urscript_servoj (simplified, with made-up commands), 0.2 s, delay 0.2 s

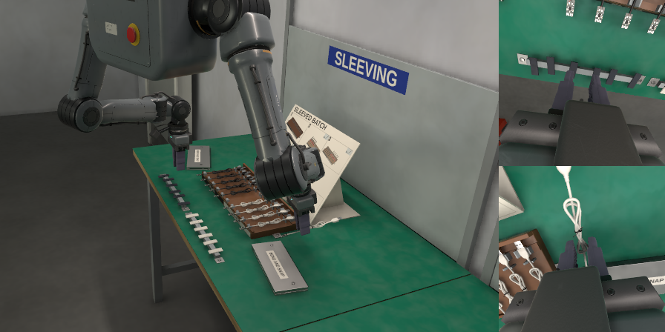R joints -11 32 -26 101 -35 -67 96, 320 -253 58, 16 -9 -98, -46 -89 0, 20. L joints -28 -2 9 113 -22 -85 -7, 261 264 97, 0 0 -100, -34 -94 0, 26. Torso joints 639. Base. Camera -681 -1003 809, 65 64 -41, 71 -70 4
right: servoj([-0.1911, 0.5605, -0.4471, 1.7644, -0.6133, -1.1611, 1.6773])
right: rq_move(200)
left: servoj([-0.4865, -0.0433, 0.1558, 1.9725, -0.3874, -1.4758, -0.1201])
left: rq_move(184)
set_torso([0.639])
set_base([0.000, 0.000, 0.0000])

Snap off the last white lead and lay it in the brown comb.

right: servoj([-0.1189, 0.3389, -0.4887, 1.7280, -0.7409, -1.3457, 1.7039])
right: rq_move(254)
left: servoj([-0.4870, -0.0448, 0.1571, 1.9740, -0.3882, -1.4769, -0.1213])
set_base([0.000, 0.000, 0.0005])
